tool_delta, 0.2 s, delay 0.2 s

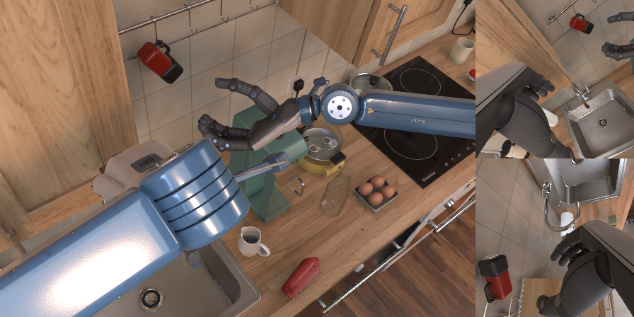R -6 731 704, -93 -22 30, -32 88 -35, 76, tips 21 18 176, 30 115 178, 6 116 178, -18 116 173, -39 119 155. L -75 597 335, 0 100 0, 59 0 -81, 136, tips 21 15 175, 30 -148 177, 6 -149 178, -18 -150 173, -40 -147 146. Camera 1330, 5 80 60, 100 -6 0

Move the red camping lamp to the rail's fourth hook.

R522512530510523520499t500500500i500500500m500501500r500500500l500501500 L500500500500500500500
